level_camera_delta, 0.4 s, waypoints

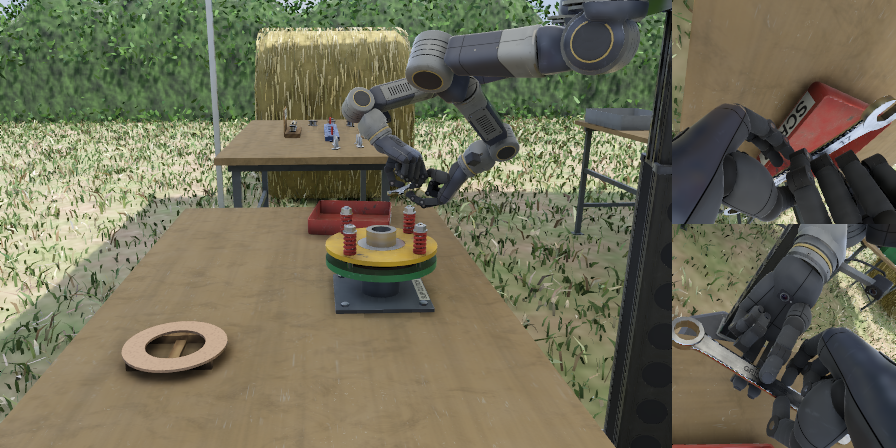R 170 315 1367, 6 100 -4, 88 -7 -47, 5, tips 17 33 107, 18 60 109, 6 45 63, -11 43 56, -22 42 51. L 186 312 1394, -89 3 46, -1 -100 4, 23, tips 15 -27 124, 21 -66 126, 4 -66 125, -10 -37 59, -21 -37 54. Base. Camera 424, 0 28 96, 100 1 0

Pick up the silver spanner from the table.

R500500500500500500495t501507496i502491495m500500500r500500500l501500501 L502499502500500500500t500500500i500501500m500500500r500501501l501500500 B500500500
